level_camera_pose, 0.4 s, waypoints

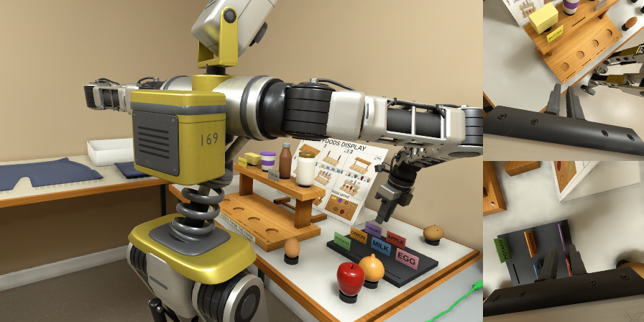R 451 382 865, -14 97 22, 84 0 54, 22. L -154 198 1164, 44 88 -14, -31 0 -95, 12. Base. Camera 462, 1 24 97, 100 -3 0
R613595466486597522584500554022 L461549541544588486469500405012 B500500500

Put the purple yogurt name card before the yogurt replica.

R611605468486597522585500553022
